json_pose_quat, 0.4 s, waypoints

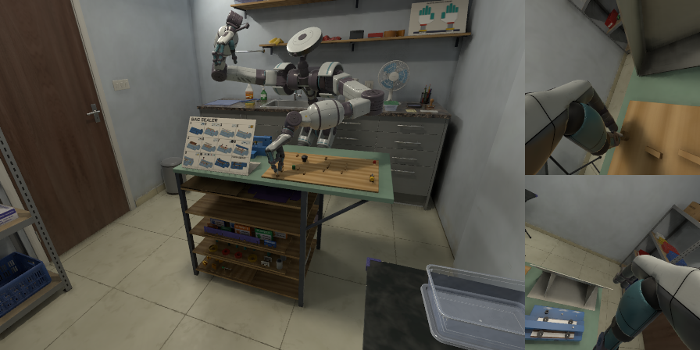R 650 -221 1370, -1 0 -100, 100 0 -1, 119, tips 21 -14 152, 30 130 154, 6 130 155. L 865 284 874, 17 27 -95, -91 41 -5, 0, tips 21 -46 153, 25 -68 155, 9 -54 80. Base. Camera 1874 995 1395, -71 -57 -41, -61 79 -4
{"right": {"position": [0.650, -0.221, 1.370], "rotation": [0.003, -0.707, -0.707, 0.001], "gripper": 0.119, "thumb": [0.021, -0.014, 0.152], "index": [0.030, 0.130, 0.154], "middle": [0.006, 0.130, 0.155]}, "left": {"position": [0.865, 0.284, 0.874], "rotation": [0.147, -0.539, 0.827, 0.068], "gripper": 0.000, "thumb": [0.021, -0.046, 0.153], "index": [0.025, -0.068, 0.155], "middle": [0.009, -0.054, 0.080]}, "base": [0.000, 0.000, 0.000]}

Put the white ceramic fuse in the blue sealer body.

{"right": {"position": [0.649, -0.221, 1.370], "rotation": [0.000, -0.707, -0.707, -0.001]}, "left": {"position": [0.864, 0.284, 0.884], "thumb": [0.022, -0.053, 0.150], "index": [0.026, -0.060, 0.153], "middle": [0.009, -0.054, 0.079]}}
